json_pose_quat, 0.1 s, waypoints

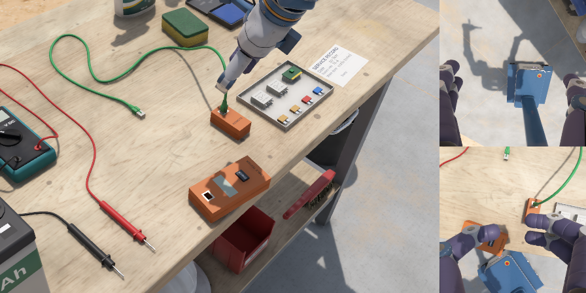R 628 -393 171, 28 -23 -93, -51 -86 6, 27, tips 0 -23 129, 12 22 131, -12 21 131. L 660 226 215, 0 0 -100, 0 -100 0, 126, tips 0 75 145, 12 -74 147, -12 -74 147. Camera 736 214 663, -12 -68 -73, -99 7 10
{"right": {"position": [0.628, -0.393, 0.171], "rotation": [0.075, 0.949, -0.257, 0.168], "gripper": 0.027, "thumb": [0.000, -0.023, 0.129], "index": [0.012, 0.022, 0.131], "middle": [-0.012, 0.021, 0.131]}, "left": {"position": [0.660, 0.226, 0.215], "rotation": [0.001, 1.000, 0.000, -0.001], "gripper": 0.126, "thumb": [0.000, 0.075, 0.145], "index": [0.012, -0.074, 0.147], "middle": [-0.012, -0.074, 0.147]}}

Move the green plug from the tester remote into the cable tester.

{"right": {"position": [0.604, -0.416, 0.166], "rotation": [0.045, 0.877, -0.465, 0.114], "middle": [-0.012, 0.022, 0.131]}, "left": {"position": [0.660, 0.225, 0.214], "rotation": [0.000, 1.000, 0.000, 0.000]}}
